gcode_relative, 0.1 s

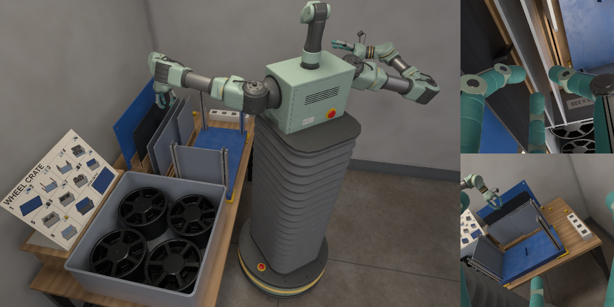R 335 -414 1235, 70 70 -13, 27 -43 -86, 142, tips 0 -82 146, 71 41 146, -71 41 146. L 599 424 1034, 0 0 -100, -45 -89 0, 29, tips 0 23 146, 19 -12 146, -20 -12 146. Base. Camera -746 672 1892, 67 -30 -68, -43 -90 -3

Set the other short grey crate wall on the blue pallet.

T1 G91 G1 X-0.9 Y0.1 Z0.2
T2 G91 G1 X-0.7 Y-0.2 Z0.6 A0.0 B0.0 C0.0 S30.2
M100 (base) 1.0 -0.5 -0.5
